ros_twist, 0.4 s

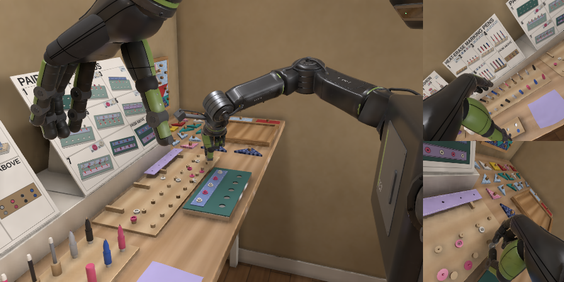R 536 -319 31, 1 0 -100, 43 -90 1, 3, tips 17 34 106, 19 58 108, 6 44 65, -10 42 59, -22 41 53. L 424 285 327, 0 0 -100, -100 0 0, 96, tips 15 12 123, 21 -106 124, 4 -106 125, -13 -107 122, -28 -104 102. Base. Camera 214 566 435, 31 -89 -34, -94 -33 0

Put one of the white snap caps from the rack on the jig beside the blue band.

right_twist: {linear: {x: -0.118, y: 0.057, z: -0.003}, angular: {x: 0.00, y: 0.00, z: 0.20}}
right_gripper: {position: 0.000}
right_thumb: {thumb_x: 0.000, thumb_y: 0.000, thumb_z: 0.000}
right_index: {index_x: 0.000, index_y: 0.000, index_z: 0.000}
right_middle: {middle_x: 0.000, middle_y: 0.000, middle_z: 0.000}
right_ring: {ring_x: 0.000, ring_y: 0.000, ring_z: 0.000}
right_little: {little_x: 0.000, little_y: 0.000, little_z: 0.000}
left_twist: {linear: {x: 0.000, y: 0.000, z: 0.000}, angular: {x: 0.00, y: 0.00, z: 0.00}}
left_gripper: {position: 0.096}
left_thumb: {thumb_x: 0.000, thumb_y: 0.000, thumb_z: 0.000}
left_index: {index_x: 0.000, index_y: 0.000, index_z: 0.000}
left_middle: {middle_x: 0.000, middle_y: 0.000, middle_z: 0.000}
left_ring: {ring_x: 0.000, ring_y: 0.000, ring_z: 0.000}
left_little: {little_x: 0.000, little_y: 0.000, little_z: 0.000}
cmd_vel: {linear: {x: 0.000, y: 0.000}, angular: {z: 0.000}}
